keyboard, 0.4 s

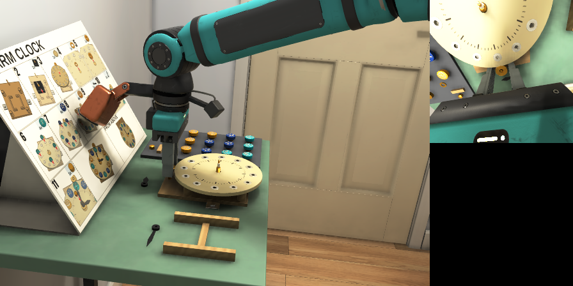R -63 404 829, 0 100 0, -12 0 -99, 29. Camera 439, 2 39 92, 100 -6 0

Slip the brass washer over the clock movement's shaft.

> r35 w34 q15
